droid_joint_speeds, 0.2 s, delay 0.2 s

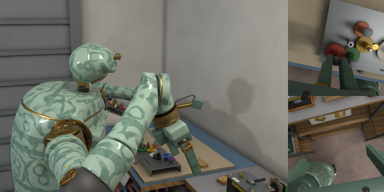R joints 112 75 -62 131 146 -122 81, 399 -293 316, 39 14 -91, 34 -94 0, 110. L joints 110 108 -102 138 120 -109 85, 280 429 98, 0 0 -100, 35 -94 0, 14. Torso joints 269. Base. Camera 292 -1085 680, 0 97 -24, 100 0 0

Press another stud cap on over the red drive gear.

[0.00, 0.00, 0.00, 0.00, 0.00, 0.00, 0.00, 0.00, 0.00, -0.01, -0.01, -0.01, -0.02, 0.01, -0.01, 1.00, 0.000, 0.000, 0.000, 0.00]
